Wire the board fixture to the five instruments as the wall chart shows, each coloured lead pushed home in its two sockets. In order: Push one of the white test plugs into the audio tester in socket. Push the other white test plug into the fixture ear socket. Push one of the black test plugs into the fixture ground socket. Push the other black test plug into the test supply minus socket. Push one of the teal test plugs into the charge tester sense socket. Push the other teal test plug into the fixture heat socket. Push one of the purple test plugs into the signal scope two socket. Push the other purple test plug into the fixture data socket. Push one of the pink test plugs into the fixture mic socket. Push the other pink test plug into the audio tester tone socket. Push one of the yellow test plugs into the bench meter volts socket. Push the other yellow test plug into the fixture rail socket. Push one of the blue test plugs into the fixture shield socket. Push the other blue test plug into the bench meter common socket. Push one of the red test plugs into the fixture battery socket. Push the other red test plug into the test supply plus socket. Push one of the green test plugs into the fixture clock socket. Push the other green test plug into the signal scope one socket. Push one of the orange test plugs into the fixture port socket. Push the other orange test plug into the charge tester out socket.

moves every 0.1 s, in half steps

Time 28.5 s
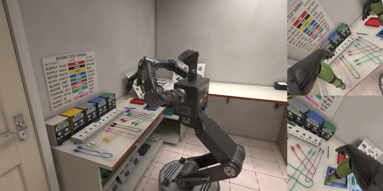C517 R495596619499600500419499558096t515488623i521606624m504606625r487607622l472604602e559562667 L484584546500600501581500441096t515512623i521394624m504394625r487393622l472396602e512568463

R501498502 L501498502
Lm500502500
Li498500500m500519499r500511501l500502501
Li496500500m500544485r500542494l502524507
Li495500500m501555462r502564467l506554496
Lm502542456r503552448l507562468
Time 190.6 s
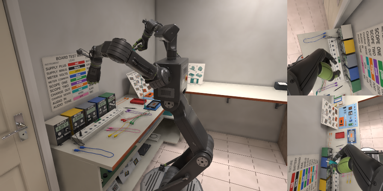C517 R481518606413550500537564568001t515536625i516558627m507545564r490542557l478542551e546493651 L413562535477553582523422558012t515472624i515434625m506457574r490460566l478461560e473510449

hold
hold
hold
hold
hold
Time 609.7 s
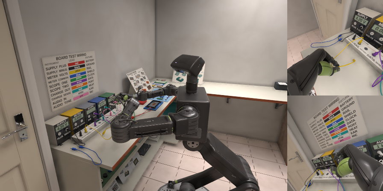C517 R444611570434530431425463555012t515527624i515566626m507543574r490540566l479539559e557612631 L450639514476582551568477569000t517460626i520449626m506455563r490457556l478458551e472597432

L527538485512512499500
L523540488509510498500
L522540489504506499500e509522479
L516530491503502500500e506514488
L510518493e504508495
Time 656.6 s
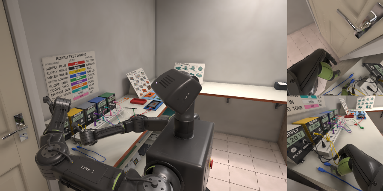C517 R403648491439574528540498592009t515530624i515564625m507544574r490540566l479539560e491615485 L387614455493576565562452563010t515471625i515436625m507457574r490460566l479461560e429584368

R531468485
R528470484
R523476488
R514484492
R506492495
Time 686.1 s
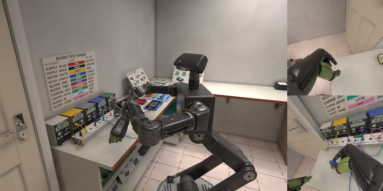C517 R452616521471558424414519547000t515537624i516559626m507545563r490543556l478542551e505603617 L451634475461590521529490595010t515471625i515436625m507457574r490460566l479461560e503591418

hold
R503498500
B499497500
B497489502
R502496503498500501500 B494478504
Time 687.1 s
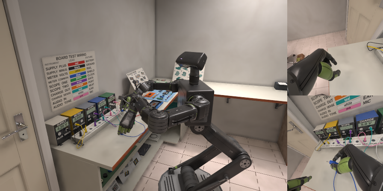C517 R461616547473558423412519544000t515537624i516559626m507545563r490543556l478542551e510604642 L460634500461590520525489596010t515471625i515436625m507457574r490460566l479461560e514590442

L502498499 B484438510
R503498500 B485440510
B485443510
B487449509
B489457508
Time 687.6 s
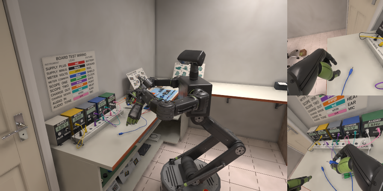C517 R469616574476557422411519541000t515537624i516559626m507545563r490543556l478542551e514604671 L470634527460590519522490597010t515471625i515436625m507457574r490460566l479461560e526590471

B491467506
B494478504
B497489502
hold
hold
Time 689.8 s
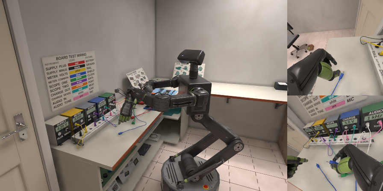C517 R469631572476558422410517541000t515537624i516559626m507545563r490543556l478542551e513612673 L453634529460592507498492600010t515471625i515436625m507457574r490460566l479461560e521587493

R501514492 L473528500493484500500
R505506496500502500500 L490512500
R504500499 L500502500498498501500
hold
hold
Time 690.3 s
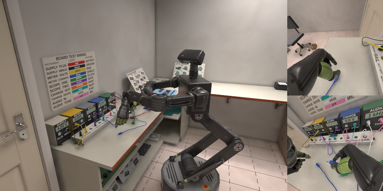C517 R469633571475558423411517542000t515537624i516559626m507545563r490543556l478542551e513613671 L449638529460592501490495599010t515471625i515436625m507457574r490460566l479461560e518589498

L501500502
hold
L501498502
L501498502
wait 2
B499497503
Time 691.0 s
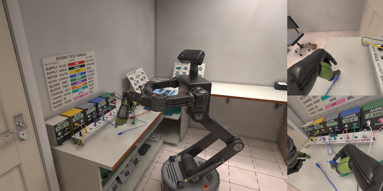C517 R469633571475558423411517542000t515537624i516559626m507545563r490543556l478542551e513613671 L449639529460592501490495599010t515471625i515436625m507457574r490460566l479461560e518589498

Rt502510497 B498486511
B496472522
B494458532
B492449539
B491444543
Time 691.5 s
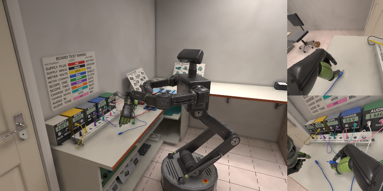C517 R472633576482558421407517533000t515537624i516559626m507545563r490543556l478542551e507613681 L456638533460592497481495598010t515471625i515436625m507457574r490460566l479461560e528589509

B492444543
B493448541
B494457534
B495469524
B497483513
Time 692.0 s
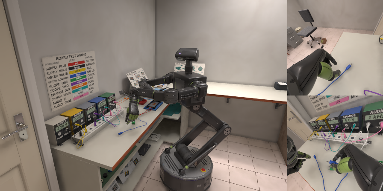C517 R476633586494558419404517520000t515537624i516559626m507545563r490543556l478542551e496613693 L466638540461592491468496595010t515471625i515436625m507457574r490460566l479461560e541589526

hold
R502498493
hold
hold
hold
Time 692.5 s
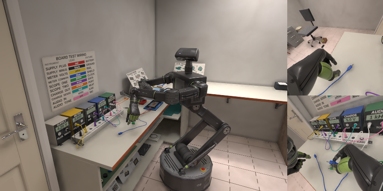C517 R476633585494559419403517519000t515537624i516559626m507545563r490543556l478542551e496613693 L467639539461592491467495594010t515471625i515436625m507457574r490460566l479461560e542589526

hold
hold
hold
L495486496497494500500
L485482493493486498500
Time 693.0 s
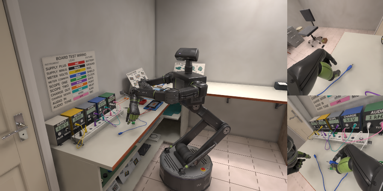C517 R476633585494558419403517519000t515537624i516559626m507545563r490543556l478542551e496613694 L467638539461592490466496594010t515471625i515436625m507457574r490460566l479461560e541589527

L482510493490484497500
L484542492490484497500
L490546493494490499500
L499530496
L503514498
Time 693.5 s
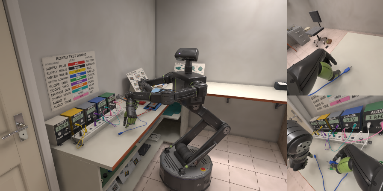C517 R476633585494558419403517519000t515537624i516559626m507545563r490543556l478542551e496613694 L463645537465591480456502590010t515471625i515436625m507457574r490460566l479461560e536594534

L503502500
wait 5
L503496500
hold
hold
hold
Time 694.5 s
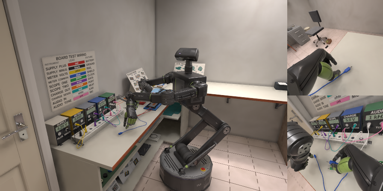C517 R476633585494558419403517519000t515537624i516559626m507545563r490543556l478542551e496613694 L463646537464591480456502590010t515471625i515436625m507457574r490460566l479461560e536594534

L490504497500490500500
L476510495500482500500
L469516495500478500500
L466518495500478500500
L468520494500476500500
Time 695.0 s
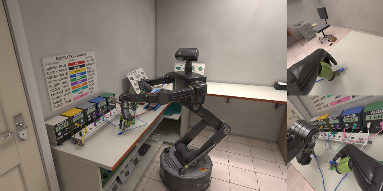C517 R476633585494558419403517519000t515537624i516559626m507545563r490543556l478542551e496613694 L456650535469592475441502580010t515471625i515436625m507457574r490460566l479461560e530597546

L480520497500482500500
L492518499
L499512498
L502504499498500501500
hold
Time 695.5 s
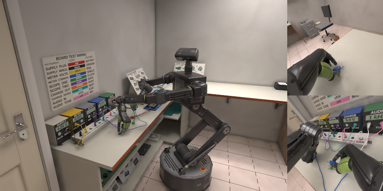C517 R476633585494558419403517519000t515537624i516559626m507545563r490543556l478542551e496613694 L454653535470591473436502577010t515471625i515436625m507457574r490460566l479461560e527601557

hold
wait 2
L503500500
L503504500
L503506500
L503506500
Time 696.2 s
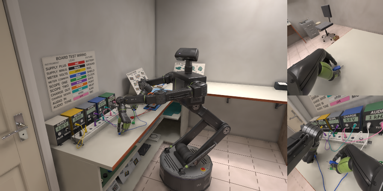C517 R476633585494558419403517519000t515537624i516559626m507545563r490543556l478542551e496613694 L453655535470591472436502577010t515471625i515436625m507457574r490460566l479461560e527602558

L503508500
L503508500
L503506500
L503498500
hold
hold
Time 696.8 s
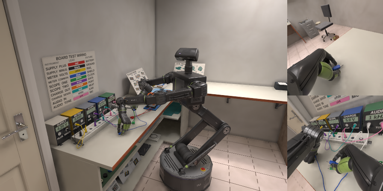C517 R476633585494558419403517519000t515537624i516559626m507545563r490543556l478542551e496613694 L453656535470591473436502577010t515471625i515436625m507457574r490460566l479461560e527603558

hold
Lt499501500
hold
hold
Rt500510497
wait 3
Lt499495500i500504500
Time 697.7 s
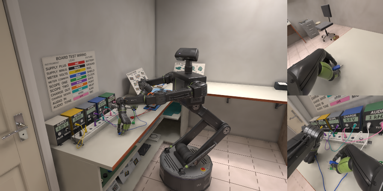C517 R476633585494558419403517519000t515537624i516559626m507545563r490543556l478542551e496613694 L453656535470591473436502577010t515471624i515436625m507457574r490460566l479461560e527603558

Lt500495500
Lt500494500i501505500
Lt500495500i501505500
Lt500495500i501505500
Lt500499499i500501499
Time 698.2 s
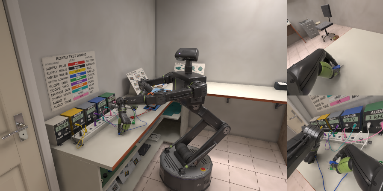C517 R476633586494558419403517519000t515537624i516559626m507545563r490543556l478542551e496613694 L453656535470591473436502577002t515466625i516441626m507457574r490460566l479461560e526603558

Lt500493497i501506497m500500499r500500499l500500499
Lt501487495i502512495m500500497r500500497l501500497
Lt501488496i502511496
Lt501493498i501506498m500500497r500500497l501499497
Lt500494498m500500497r500500497l501500497
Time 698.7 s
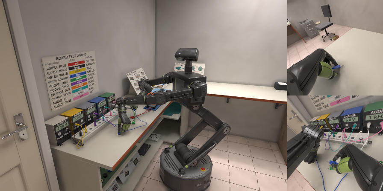C517 R476633585494558419403517519000t515537624i516559626m507545563r490543556l478542551e496613694 L453656535470591473436502577000t515464624i516442625m507457571r490460563l479461557e527603558

Lm500500497
Lm500500497r500500497l500500498
hold
Lt501493498m500500497r500499498l500499498
L504496502t501492498i500507498m500500497r500499498
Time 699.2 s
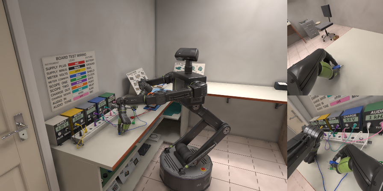C517 R476633585494558419403517519000t515537624i516559626m507545563r490543556l478542551e496613694 L453656535470591473436502577000t515465624i516442625m507456567r490460559l479460553e527603558

R502496499505496506500 L508486504i501508498m500500497
R502494499512490513500 L513474508m500499497r500499498l500499499
R500490497520482520500 L517460510l500499499
R499484496525478524500 L520448510
R499476496527476527500 L518440507504504502500t502491497i501509497r499499499l500499499
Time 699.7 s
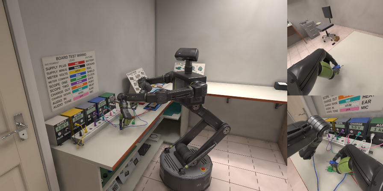C517 R476631585495570429400499507000t515537624i516559626m507545563r490543556l478542551e495608693 L457647537469591473436502577001t515465624i516442625m507455563r490459557l479459552e528598551

R498472497528476529500e491448492 L516438501511510505500
R496466495528476529500 L514434495518518507500t502488496i502511496r499499499
R495462494530476528500 L510432490521522509500t501491497i501509497r500499499e534460435
R494458492529474526500 L507430485523524511500t501489497i502511496e536460441
R494454492527474527500 L504430485523524511500t501491498i501509497m500499499e537466448
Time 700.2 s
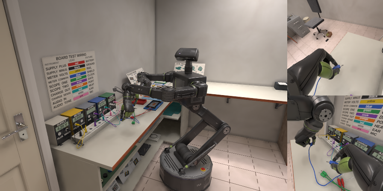C517 R474622584489585449405475479000t515537624i516559626m507545563r490543556l478542551e493594690 L459629535460591496452483586001t516464624i516442625m507455563r490457556l478458551e536588534

R494454495528476529500 L501432482523524508500t501492498i501508498
R492448493528476529500t502510497 L497428480521524509500
R492450493529474526500 L498432477520522510500i501508497
R492448493529474526500 L498432477520522510500
R492448493529474526500 L495432476519522509500
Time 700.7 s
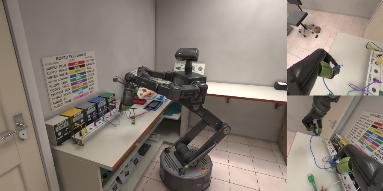C517 R471609583475592470422463449000t515537625i516559625m507545563r490543556l478542551e494580687 L457611530455586523474462589001t516464624i516442625m507454562r490457556l478458551e544581525

R494448495529474526500 L492434476518520507500
R494450495529474526500e513448488 L492438476515520507500
R492452496529474526500 L492440476515518507500
R492452496527474527500 L491442477515518507500
R495456496526474525500 L490448480512518506500
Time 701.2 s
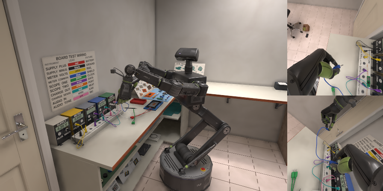C517 R468596581458590488447465423000t515537625i516559625m507545563r490543556l478542551e497567683 L455594524457579544492448585001t516464624i516442625m507454562r490457556l478458551e545575527

R496466498521480519500t501512496i502488496 L494460485508512504500
R499478498514486512500t501510497i502490497 L497474492505506504500
L499486498501504502500
L501496502500502500500
hold
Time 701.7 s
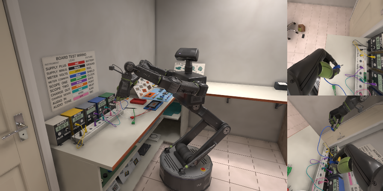C517 R467592581452587492457469415000t515537625i516559626m507545563r490543556l478542551e499563682 L454590522459577549497445583001t516464624i516442625m507454562r490457556l478458551e543571531

R501498504500500500500
hold
hold
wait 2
L504498505
hold
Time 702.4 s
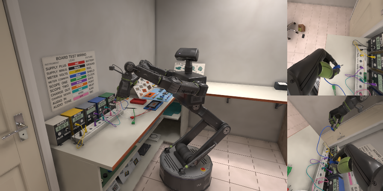C517 R467592581452587492457469415000t515537625i516559626m507545563r490543556l478542551e499563682 L454590522459577549497445584001t516464624i516442625m507454562r490457556l478458551e543571530

hold
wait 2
B502502498
B507508492
B515518483
B523527473
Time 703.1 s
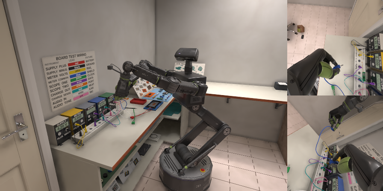C517 R465592581452587493455468417000t515537625i516559626m507545563r490543556l478542551e498563680 L450589523460577550499445584001t516464624i516442625m507454562r490457556l478458551e538571527

B530535465
B536541459
R500498497 B539545455
B541547453
B541547453
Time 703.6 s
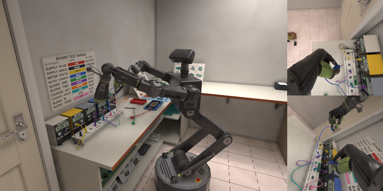C517 R444592574452587501442469425000t515537625i516559626m507545563r490543556l478542551e493563668 L420590519468577556512445583001t516464624i516442625m507454562r490457556l478458551e509571511

B539544456
B535540460
B529533466
B522526474
B515517484
